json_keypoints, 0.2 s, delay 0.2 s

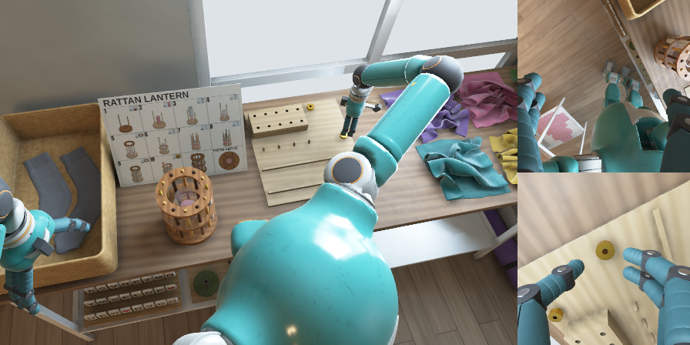R 215 -644 73, 0 0 -100, -47 88 0, 42, tips 0 -30 146, 12 29 147, -12 29 147. L 327 273 496, 0 -1 -100, 27 -96 1, 126, tips 0 75 145, 12 -74 147, -12 -74 147. Base. Camera -57 245 1162, 30 -42 -85, -78 -63 4
{"right": {"points": [215.0, -643.5, 192.6, 229.5, -671.0, 72.6, 200.4, -616.3, 72.6], "thumb": [0.0, -30.2, 145.5], "index": [11.5, 28.7, 146.6], "middle": [-11.5, 29.0, 146.8]}, "left": {"points": [326.9, 274.1, 616.1, 347.0, 203.1, 496.6, 307.2, 343.7, 495.7], "thumb": [0.0, 75.1, 145.4], "index": [11.5, -74.1, 146.5], "middle": [-11.5, -74.1, 146.5]}, "base": [0.0, 0.0, 0.000]}

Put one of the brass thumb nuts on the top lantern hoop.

{"right": {"points": [215.4, -643.0, 161.1, 228.2, -667.1, 41.2, 202.7, -619.0, 41.1], "thumb": [0.0, -25.6, 145.4], "index": [11.5, 25.7, 146.6], "middle": [-11.5, 25.9, 146.8]}}
